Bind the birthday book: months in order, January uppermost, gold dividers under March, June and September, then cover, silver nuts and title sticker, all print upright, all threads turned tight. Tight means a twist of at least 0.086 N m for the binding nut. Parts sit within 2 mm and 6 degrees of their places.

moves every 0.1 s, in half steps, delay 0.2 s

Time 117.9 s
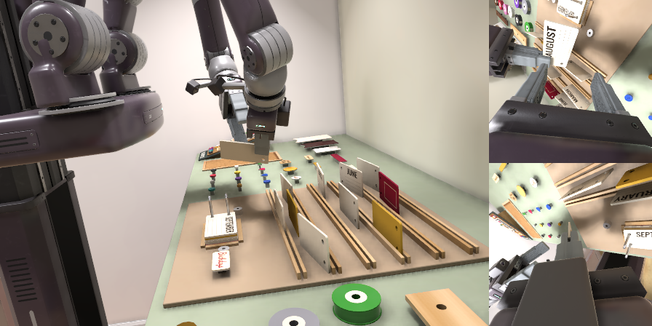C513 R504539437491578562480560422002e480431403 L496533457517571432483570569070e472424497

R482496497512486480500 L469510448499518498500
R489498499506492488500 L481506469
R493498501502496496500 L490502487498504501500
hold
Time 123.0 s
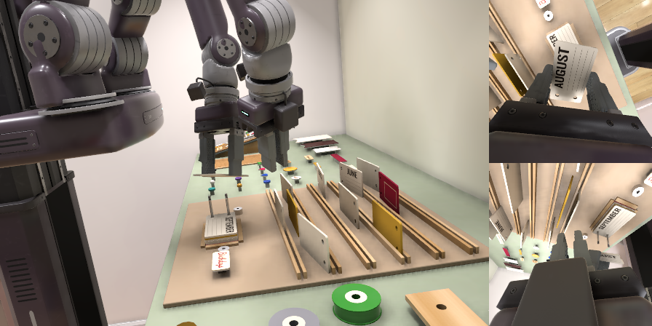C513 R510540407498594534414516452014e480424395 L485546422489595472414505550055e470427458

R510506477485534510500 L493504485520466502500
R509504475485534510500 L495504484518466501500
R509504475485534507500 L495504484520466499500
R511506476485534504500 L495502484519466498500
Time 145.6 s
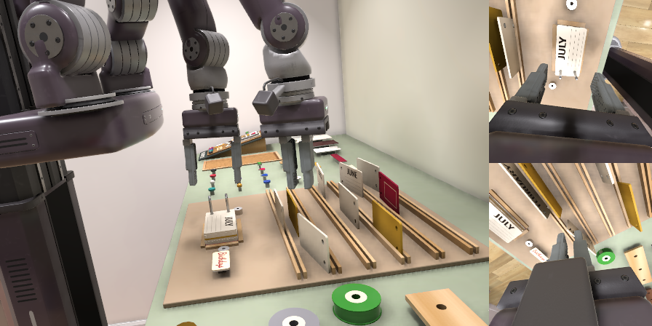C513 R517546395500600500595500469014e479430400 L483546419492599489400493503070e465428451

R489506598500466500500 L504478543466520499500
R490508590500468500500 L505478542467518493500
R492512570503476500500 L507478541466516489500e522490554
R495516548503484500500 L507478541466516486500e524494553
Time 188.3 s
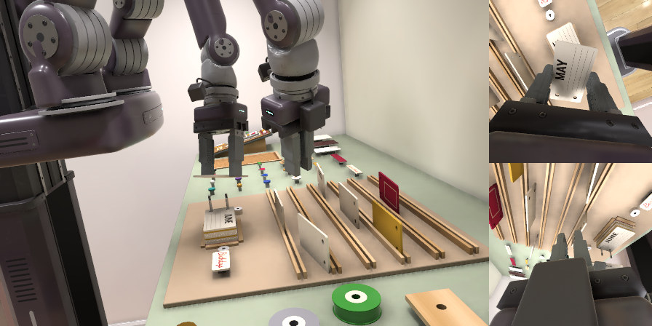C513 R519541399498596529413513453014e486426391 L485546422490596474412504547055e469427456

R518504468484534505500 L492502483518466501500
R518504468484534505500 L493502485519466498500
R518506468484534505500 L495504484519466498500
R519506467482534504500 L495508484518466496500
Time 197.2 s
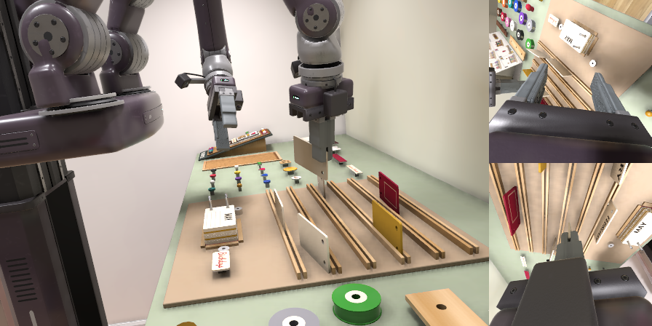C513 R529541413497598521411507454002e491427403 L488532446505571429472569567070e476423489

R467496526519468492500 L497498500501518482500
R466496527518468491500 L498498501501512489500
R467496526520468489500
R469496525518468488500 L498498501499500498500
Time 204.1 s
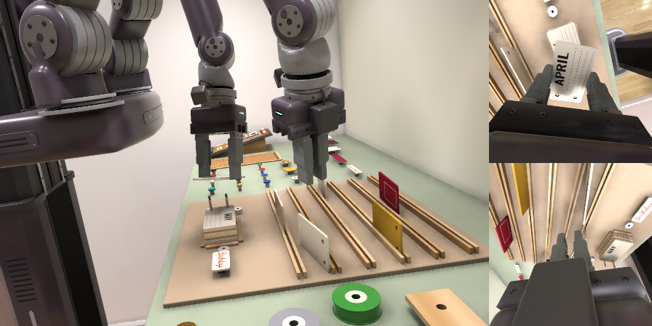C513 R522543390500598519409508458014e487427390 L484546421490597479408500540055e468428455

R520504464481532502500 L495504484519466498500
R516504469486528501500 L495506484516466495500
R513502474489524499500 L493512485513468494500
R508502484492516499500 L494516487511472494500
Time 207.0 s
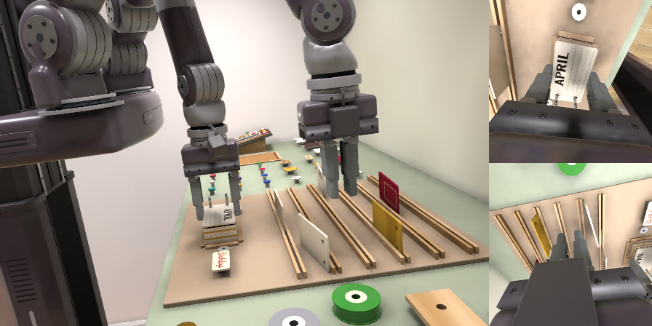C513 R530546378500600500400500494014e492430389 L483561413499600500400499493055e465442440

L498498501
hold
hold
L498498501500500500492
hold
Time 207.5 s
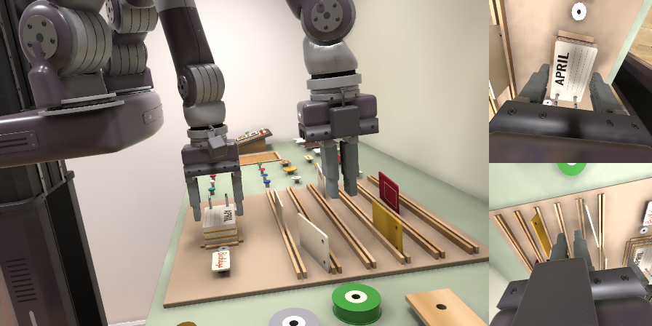C513 R530546378500600500400500494014e492430389 L483561413499600500400499493065e465442440

hold
hold
hold
R513500497 L498484504
R531502491 L498468504
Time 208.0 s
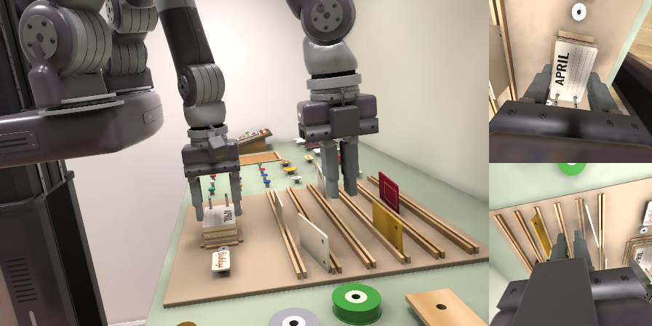C513 R530546378500600500400500494014e492430389 L483561413499600500400499493057e465442440

R553508483 L498450507498502501500
R571512480499500498500 L499438511495506504513
R563516483 L499446524486512508500
R546518487 L500462536479516512500
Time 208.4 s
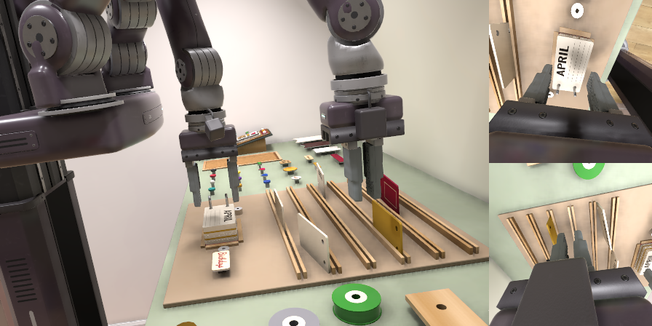C513 R539547375499600500400499494014e495434388 L483553414498600499400498494057e463437443

R523512494 L502472544474520513500
R507506499 L503476546472520510500
L503478546468520505500
L503478546467520501500
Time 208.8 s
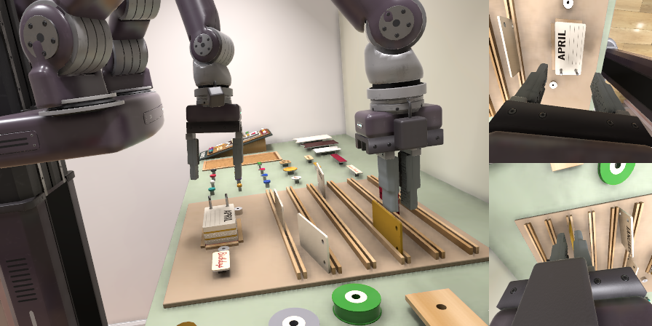C513 R548551372500600500400500494014e501443386 L483545422489598483401490508070e466427453

L506478543466518496500
L505478542467518491500
L507478541468516485500e523492551
L508478539468514482500e525496551
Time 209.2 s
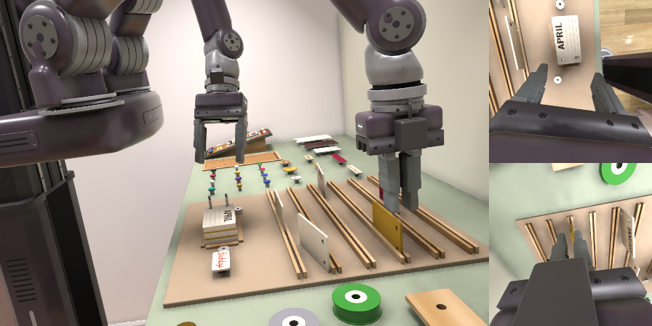C513 R548551372500600500400500494014e501443386 L484540431486591461403495523070e472423466

L510480538470512478500e521500552
L508480539471510477500e518502552
L507478538474508474500e517504553
L507480535479508473500e513506548
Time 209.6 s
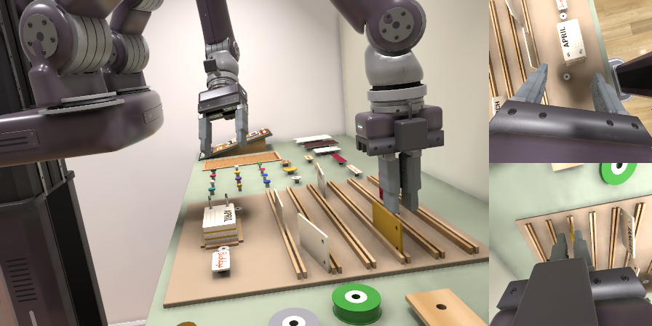C513 R548551372500600500400500494014e501443386 L486536440494581441406516531070e476421478

L504486525484506480500
L501494514491502489500
L499498506
L498498501
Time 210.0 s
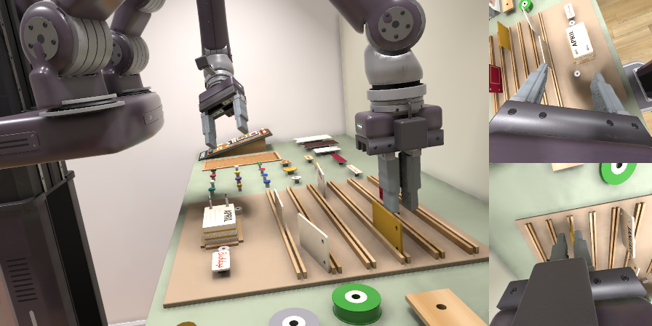C513 R548551372500600500400500494014e501443386 L488532446505571430412537531070e479422489

hold
hold
R496504511 L497500502499500498500
R496510521
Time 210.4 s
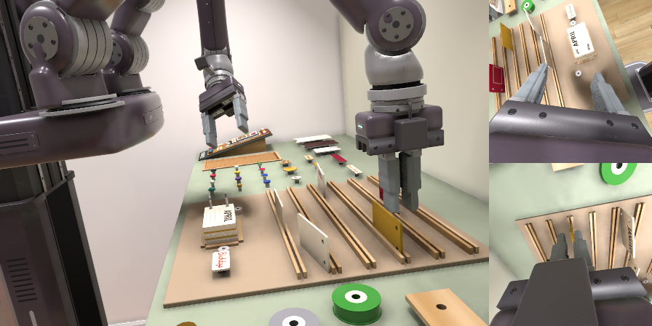C513 R548551372500600500400500494014e501443386 L488532446505571430412537531070e479422489

R497522518 L498498501
R496532511
R497532505
R500528503
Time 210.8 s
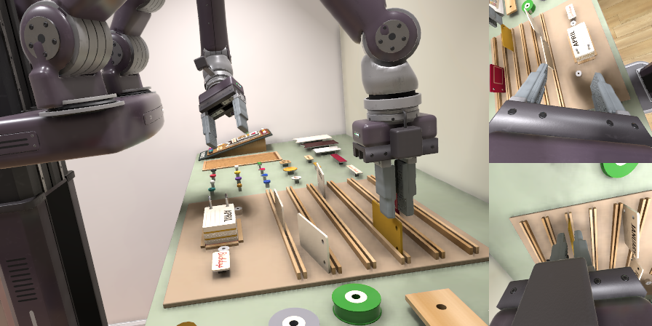C513 R547555375500600500400500494014e502445387 L488532447505570429413537531070e479422489

R498518501
R498508501
hold
hold
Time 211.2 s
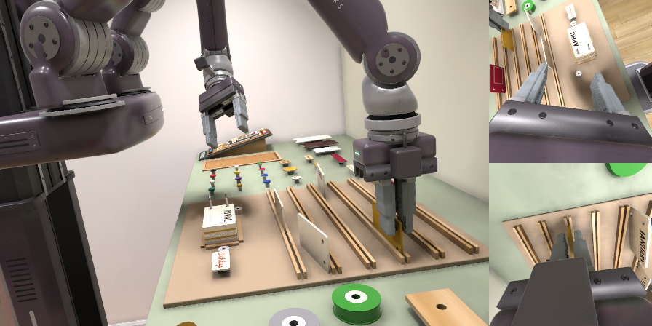C513 R547561376500600500400500494014e503449387 L488532446505570429413537531070e479422489

R498498501500502500486
hold
R498496501500500500500
hold
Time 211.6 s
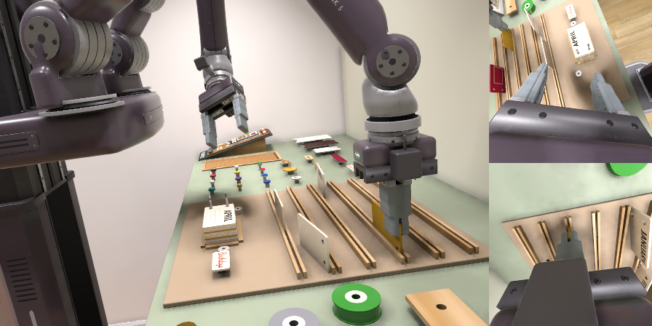C513 R547561376500600500400500494002e504450387 L488532446505570429413537531070e479422489

hold
hold
R497482502 L497500502502504496500
R497460502 L497500502501510492500
R497434502 L497498502500516484500
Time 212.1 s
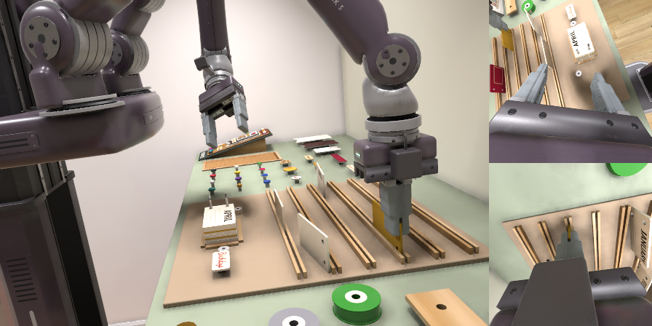C513 R547561376500600500400500494002e504450387 L488532446505571429413538531070e479422489

R497418502 L498498501501522479500
R493426508503496500500 L498498501501524476500
R488446514506490501500 L497498502502526473500
R479470525508482501500 L498498501502526473500
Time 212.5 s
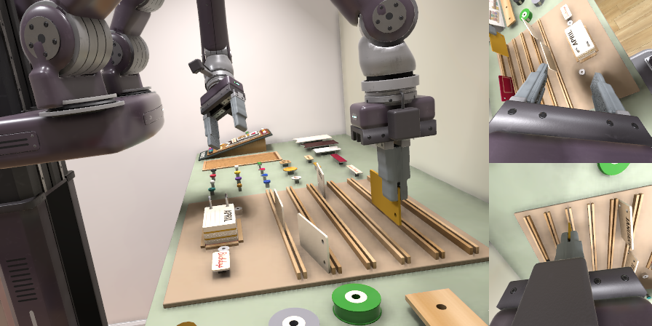C513 R547546376501600500400501494002e500441388 L488532446505571429424548543070e479422489

R470490536513474500500 L497500500502526473500
R466498545516468498500 L497500500502528473500
R463496547516466495500 L498498501502526473500
R462496548516466495500 L497498502502526473500
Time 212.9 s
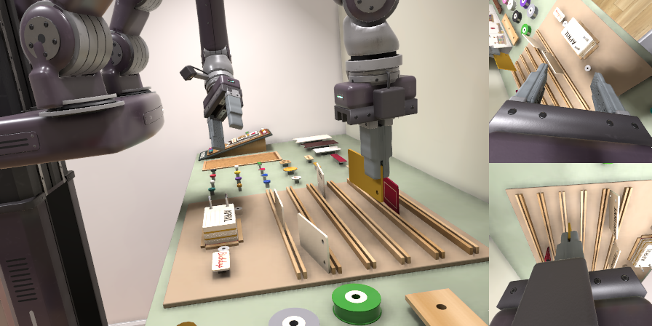C513 R542541382500600508402502478002e495434390 L488532446505571430446561558070e478422489

R462498548518466493500 L497498502502526473500
R463498547518466493500 L498498501502526473500
R462498545518468493500 L497500500501526476500
R463498547518468491500 L497500500501522479500
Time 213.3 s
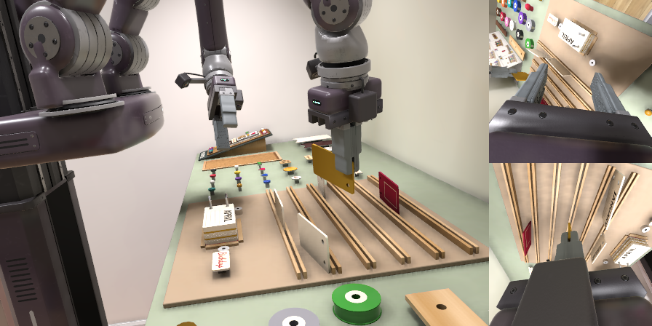C513 R534541392501598520412511454002e492430391 L488532447505571430472569567070e477422489

R463496547517466489500 L498498501501518482500
R462496548517468489500 L498498501501510489500
R461496547517468489500 L498498501499504496500
R462496545518468488500 L498498501499502498500
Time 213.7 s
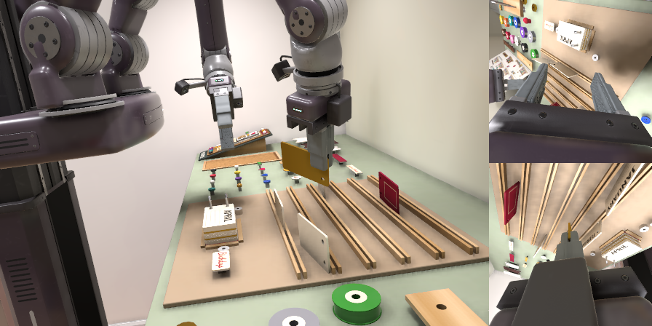C513 R525541404501594535429525434002e488428392 L488532446505571430494570571070e477422489

R463496547517468486500
R463496547517470486500
R462496545517470486500
R462496545518470483500
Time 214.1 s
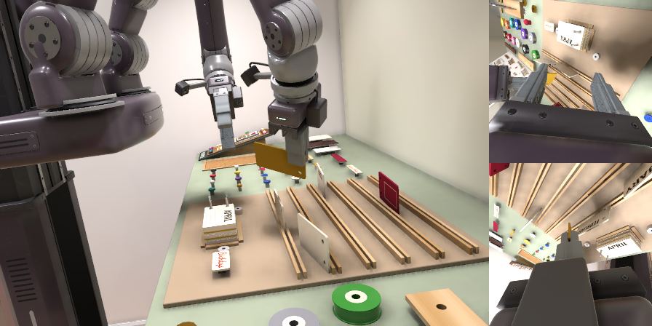C513 R517540414501588547449541424002e485427394 L488532446505571429496571571070e477423489

R461496547518470483500
R461496547518470483500e499504506 L497502500
R462496545516472482500e506502501 L498504497e496504495
R462496545516472482500 L498508491
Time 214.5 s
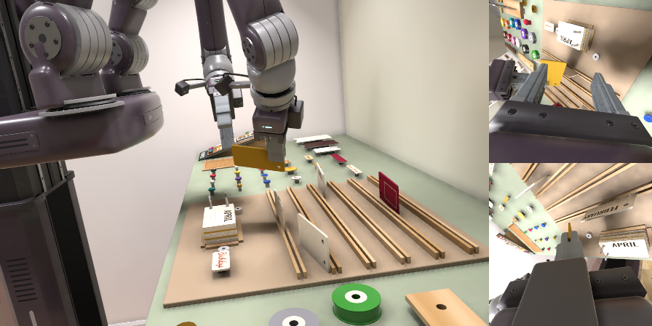C513 R510540423499582557470554421002e483428395 L488532446505571429496571571070e477423489

R464494544518472483500 L499512486
R466494540516476485500 L499512486
R471496534514480486500 L498512488
R480496523510486490500 L498510491
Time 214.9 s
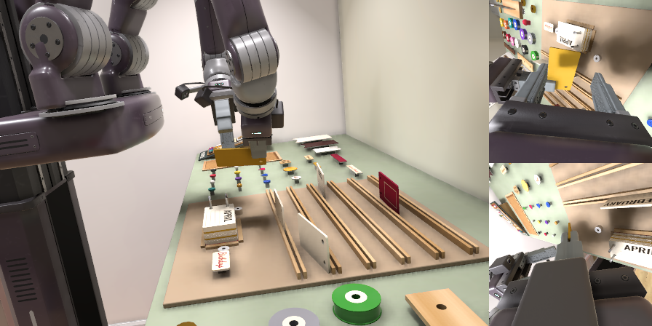C513 R502539432497575566494566425002e484429397 L488535444504571429495571571070e477425487

R489498512 L499506496
R494498505502498499500e491504502 L499500498e503502498
hold
hold
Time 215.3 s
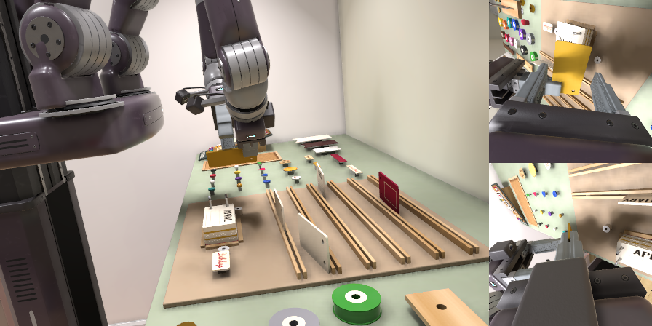C513 R499539437496571571505571429002e482431398 L488537442505571429495571571070e479427485

hold
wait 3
R499500498
hold
hold
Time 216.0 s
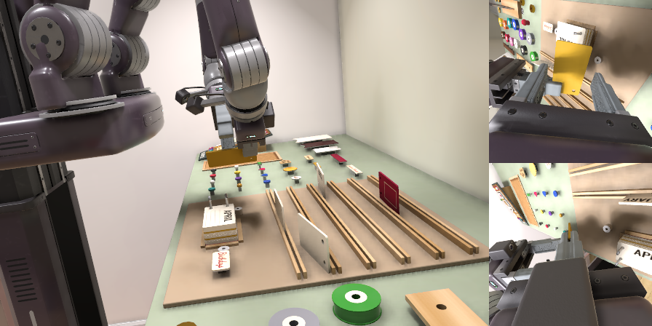C513 R499539436496571571505571429002e482431398 L488536442505571429495571571070e479427485

hold
L501504494
L504510489
L505514483
L503516482500498500500
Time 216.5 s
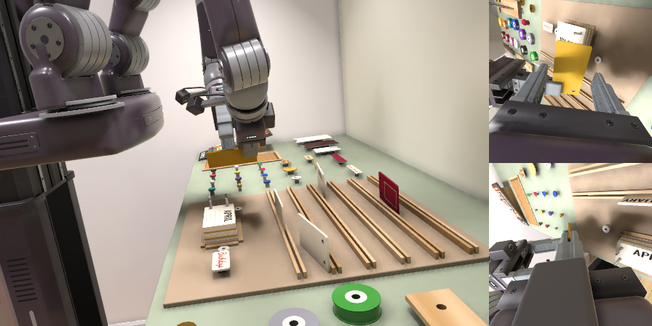C513 R499539436496571570505571429002e482431398 L489537442505571429496571571070e479427484

L502512486
L501506492
L498504497
L497500500
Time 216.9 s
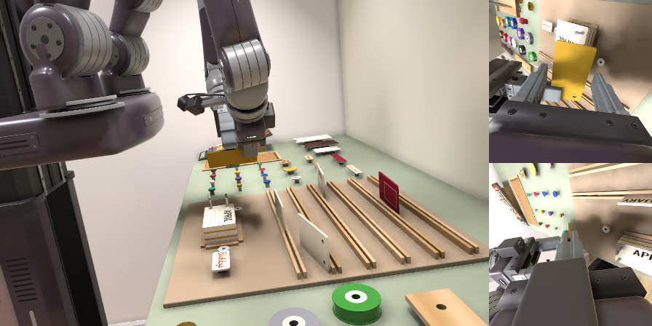C513 R499539436496571571505571429002e482431398 L490540438505571430495571571070e481431481

hold
L498498501500500500481
hold
hold
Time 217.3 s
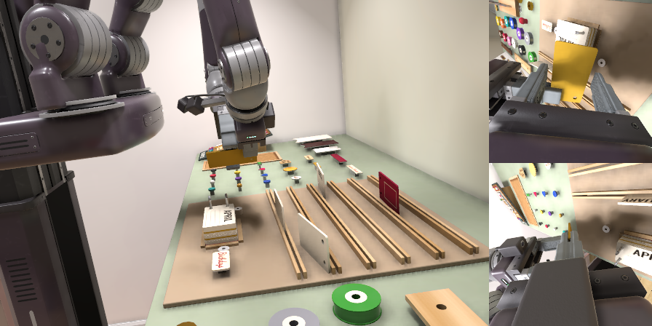C513 R499539436496571571505571429002e482431398 L490541437505571430495571571070e481431480

R498498501
hold
hold
R498498501500500500512
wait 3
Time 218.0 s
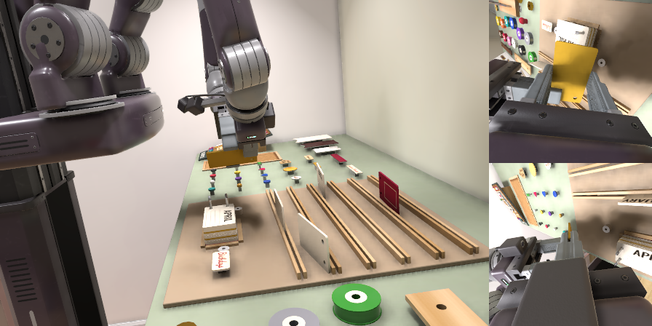C513 R499539436496571571505571429007e482431398 L490541437505571430495571571055e481431480

R498496497
R498490491
R501482482499500498500
R504474466496498498500
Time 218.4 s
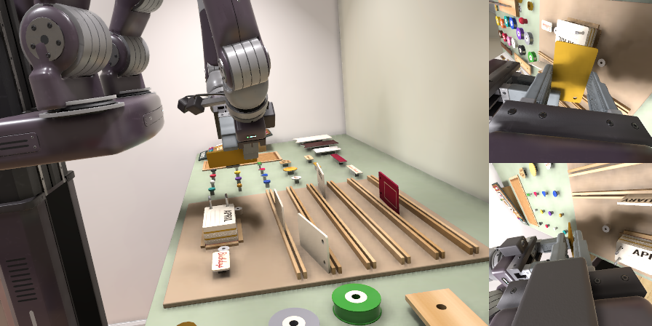C513 R499538436496571571505571429014e482431398 L490541437505571430495571571055e481431480

R512480457491494495500 L497498500501498502500
R523496451483490488500 L496500495503496508500
R530508445478484485500 L495502491507492515500
R534512443475482484500 L493504488510486523500
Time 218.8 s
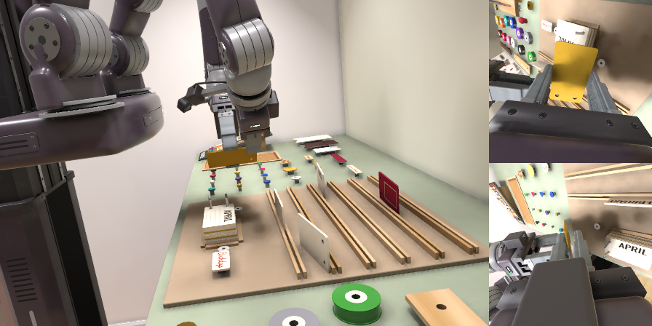C513 R502535426497576565511565425014e479426394 L490541437504572431492569571055e480431480

R536514443472482484500 L492504486514482527500
R535514444472482487500 L490504485517480528500
R534514443473480488500 L490504485516480526500
R534514443473480488500 L490504485517478525500
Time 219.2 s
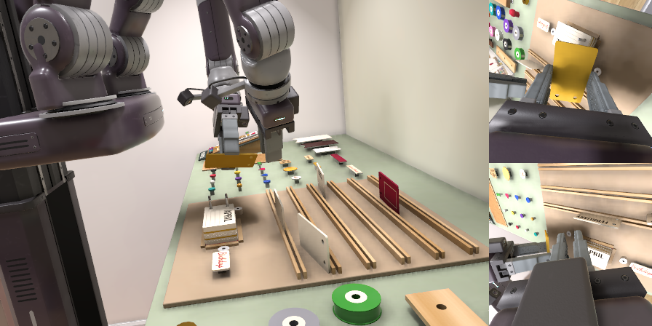C513 R509537415498586551527550418014e479426393 L489542434499578437473560575055e479429476

R536514443471480490500 L490506485519476523500
R535514441473478491500 L490504485517476522500
R535514441471478492500 L492504486519476521500
R535512441471478492500 L493504485519474518500
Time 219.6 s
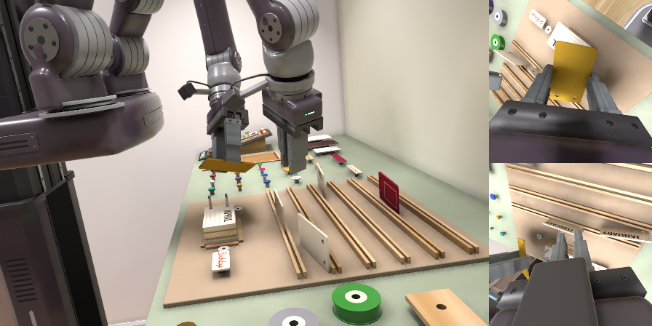C513 R517541402498594533543531415014e482427392 L487544430493585447450543575055e476427470

R535512441472476494500 L493504485519472518500
R535512441471476495500 L490504485519472518500
R531510449473480496500 L492504483520470515500
R524506463479486496500 L493504485520470512500
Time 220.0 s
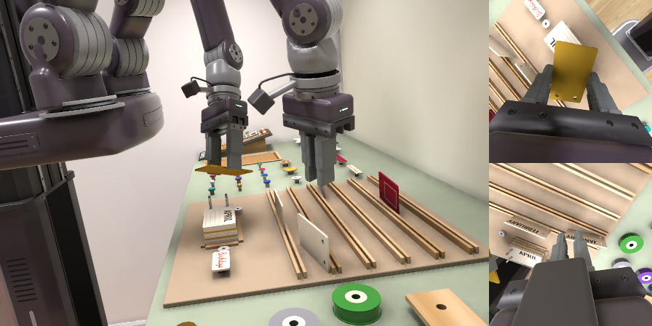C513 R525544389499599514559512420014e486429391 L486545427490591459431523568055e474427464

R514504476486490498500 L493504485520470509500
R507500489 L493504485519470508500
R500498497497498500500 L493504485521468507500
L493504485521466504500
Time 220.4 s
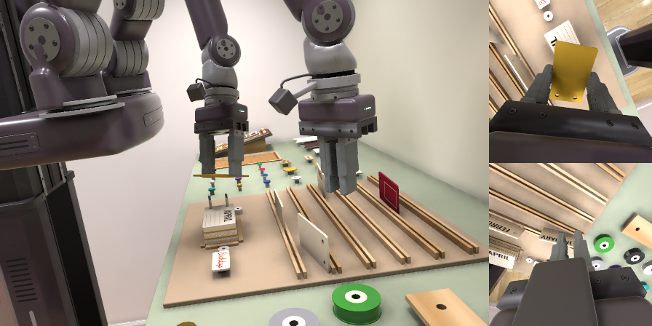C513 R530546381500600501567501426014e489432391 L485546423490595471416507553055e471427459

L493502485520466502500
L493502485520466502500
L493504485518466501500
L495504484518466496500
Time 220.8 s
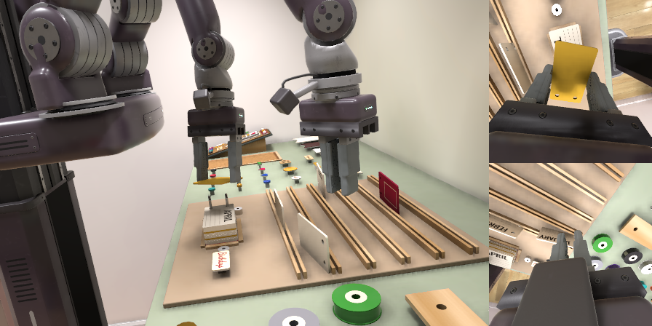C513 R531546381500600500567500426014e490432391 L484547419492598483405497531055e467429453

L495506484516466495500
L494512487515468493500
L496518488511474494500
L497520492508480497500
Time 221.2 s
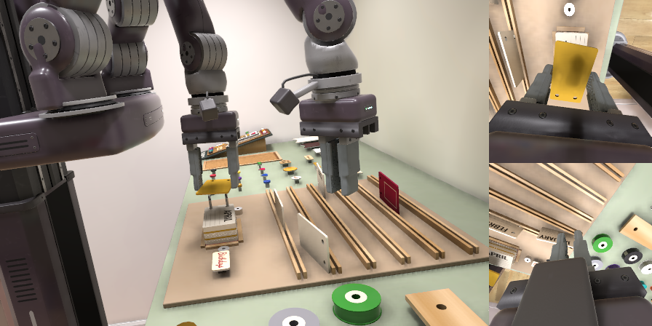C513 R531546381500600500567500426014e490432391 L483550414497600497400497503055e463433446

L498516497503488498500
L497508500502496499500
hold
hold
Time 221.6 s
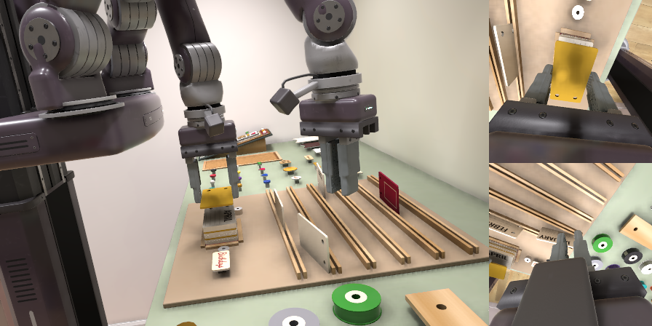C513 R531546381500600500567500426014e490432391 L483553413499600500400499493055e462436443

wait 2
L500504503499500498500
L500510503
L497518502
L498522501
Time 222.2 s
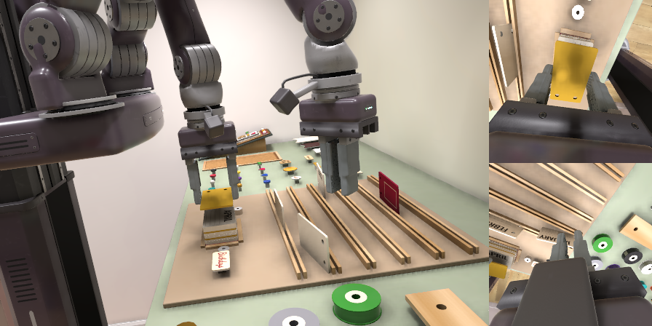C513 R531546381500600500567500426014e490432391 L483554413500600500400500493055e463437443

L498524501
L497522502
L498512501
hold
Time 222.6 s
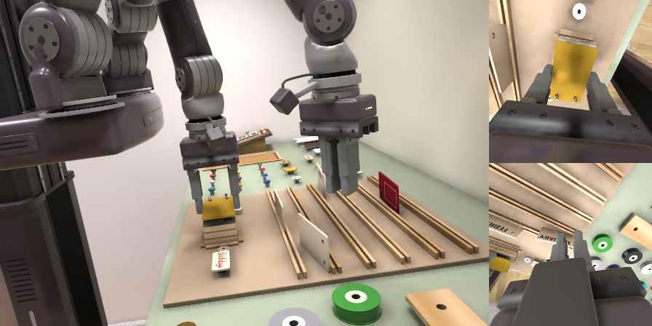C513 R531546381500600500567500426014e490432391 L483559413500600501400500493055e464441441

hold
L497498502498498501510
hold
hold
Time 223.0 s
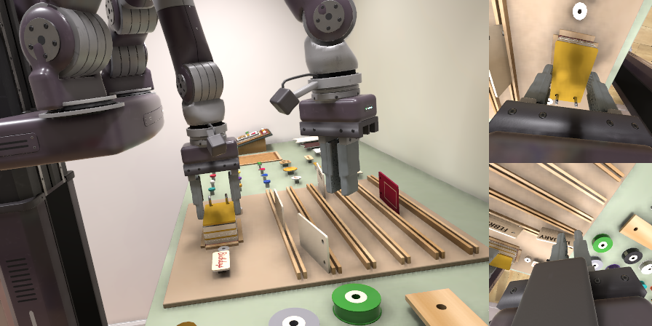C513 R531546381500600500567500426014e490432391 L483560413500600500400500493056e464442441

hold
hold
L498498501500502497492
hold
L498498501500500500500
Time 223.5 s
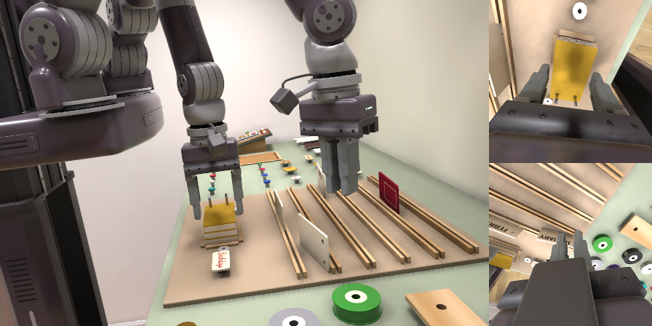C513 R531546381500600500567500426014e490432391 L483560413499600500400499492065e464441441

hold
hold
hold
R499498518500496500500 L498484501
